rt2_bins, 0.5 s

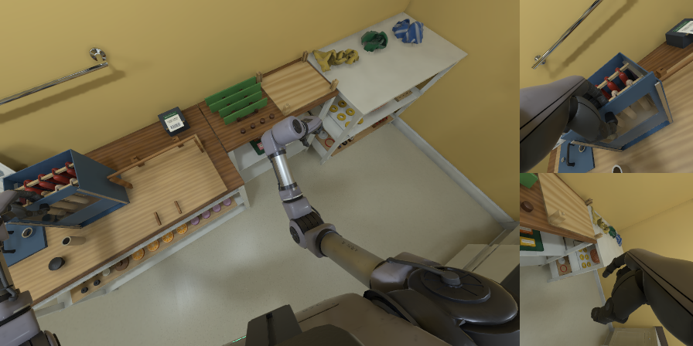R 520 -350 227, -23 -42 -88, 72 -68 14, 40, tips 15 9 124, 24 84 126, 5 44 74, -11 40 66, -27 38 59. L 546 619 272, 3 2 -100, -98 -20 -4, 21, tips 15 -29 124, 22 -65 125, 5 -65 125, -12 -43 56, -28 -40 51. Base. Camera 213 -19 838, 34 -12 -93, -33 -94 0

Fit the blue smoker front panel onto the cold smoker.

0 128 128 128 128 128 128 149 128 128 128 128 128 128 128 128 128 128 128 128 128 128 128 128 128 109 128 128 128 239 129 129 128 128 128 128 128 129 127 128 128 128 128 128 128 128 128 128
